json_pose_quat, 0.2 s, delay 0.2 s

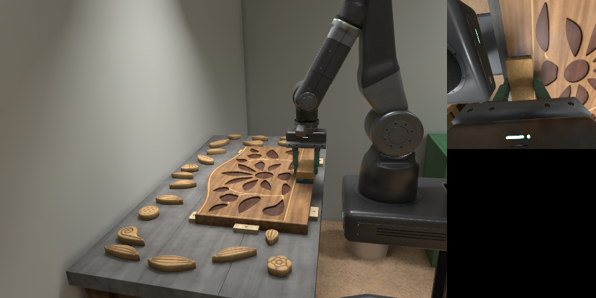R 276 -43 852, 0 0 -100, 100 -1 0, 46. Base. Camera 213 954 1259, 29 -90 -32, -96 -28 -7
{"arm": {"position": [0.276, -0.043, 0.852], "rotation": [0.000, -0.711, -0.703, 0.000], "gripper": 0.046}, "base": [0.000, 0.000, 0.000]}

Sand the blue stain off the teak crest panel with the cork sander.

{"arm": {"position": [0.275, -0.099, 0.847], "rotation": [-0.001, -0.711, -0.703, 0.000], "gripper": 0.036}}
